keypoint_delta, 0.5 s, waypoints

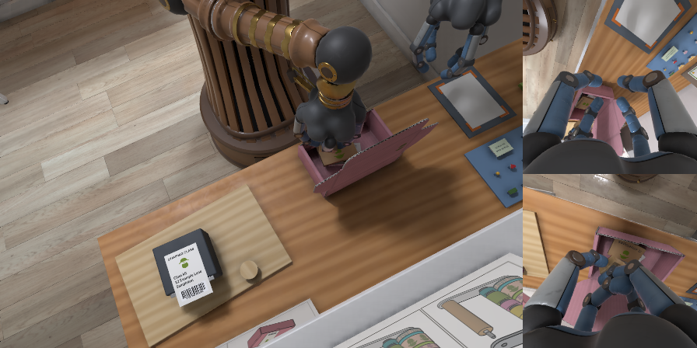R 97 680 318, 1 100 -3, 100 -1 -6, 34, tips 0 -18 174, -15 0 151, 1 36 187, 25 0 113. L 358 623 479, -1 96 -29, 98 6 18, 46, tips 0 32 179, 33 0 179, 0 -33 178, -33 0 179. Base. Camera 1601, -7 94 34, 100 7 0

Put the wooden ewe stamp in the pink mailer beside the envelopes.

R528566510517499500487499502t500506497i498500498m500487495r500500500 L500500500496500499505501501t500501500i501499501m500500500r500500500 B500500500
